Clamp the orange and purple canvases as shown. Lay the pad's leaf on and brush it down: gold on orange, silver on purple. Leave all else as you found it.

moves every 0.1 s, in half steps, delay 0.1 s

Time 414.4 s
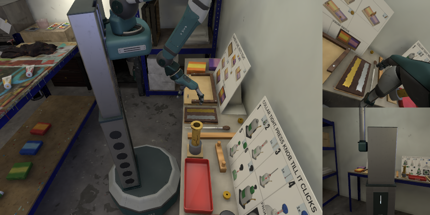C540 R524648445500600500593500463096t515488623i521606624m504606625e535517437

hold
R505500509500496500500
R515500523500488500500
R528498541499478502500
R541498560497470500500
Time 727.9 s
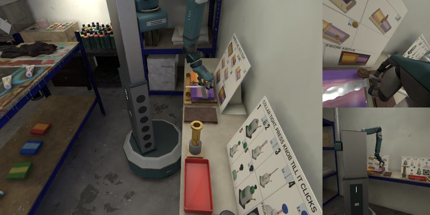C540 R549655476499600503566503425003t518531606i520553608m507544566e530513489

R486514551497476513500
R491508536498482509500
R496504520
R499502507
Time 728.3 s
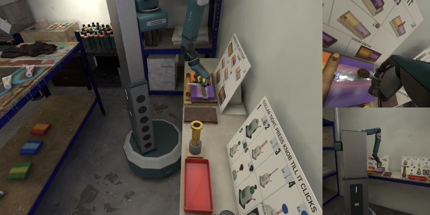C540 R545657485491600500577507437002t518532607i519554608m507544567e534515491

R502500501502500501500
R500500500
hold
hold
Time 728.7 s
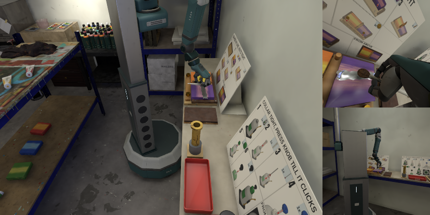C540 R545658485490600500577508437002t518532607i519554608m507544567e535515492

hold
R501512498
R503522497m500500501
R501528496
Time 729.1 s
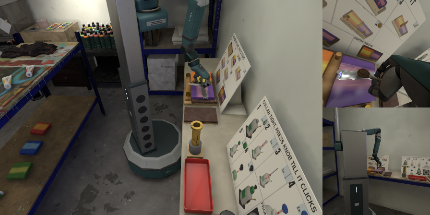C540 R545659485490600500577508437002t518532607i519554608m507544567e535516491

R500528497
R501526498
R500524500
R500514500
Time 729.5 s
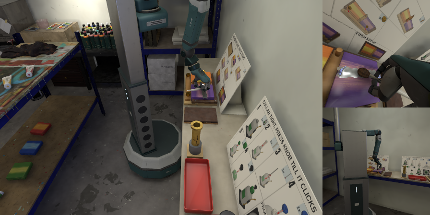C540 R546665484490600500577508437002t518532607i519554608m507544567e536522490

R500502500
R500486500
R500474497500502500500
R498472483500504500500
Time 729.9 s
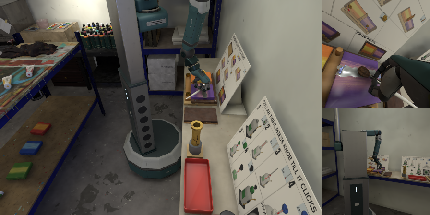C540 R546664484490600500577508437001t518532607i519553608m507544567e536523490

R497476466500508500500
R495488456500510500500
R496498455500510500500
R496512468
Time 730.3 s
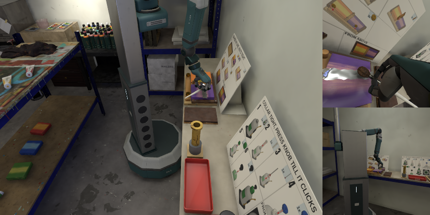C540 R545661478491600501573508432001t518532607i519553608m507544567e532518488

R497522485500504500500
R498526493
R500524497
R498514499
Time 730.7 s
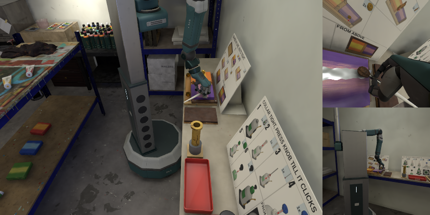C540 R545665474491600501571508430001t518532607i519553608m507544567e531521486

R500502500
R499484502
R501470506
R502470523500494500500
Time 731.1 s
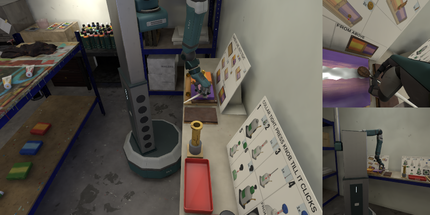C540 R545664474491600501572508430001t518532607i519553608m507544567e531522486

R504480542500490500500
R505490556500488500500
R509498562500486500500
R507500563500484500500
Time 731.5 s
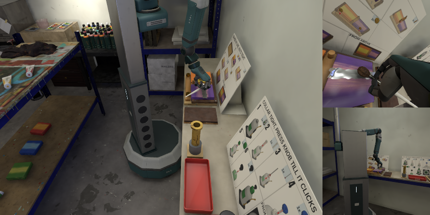C540 R545660483491600500576507436001t518532607i519553608m507544567e534518489

R505502559500486500500
R505510544500490500500
R505522525500494500500
R504528511
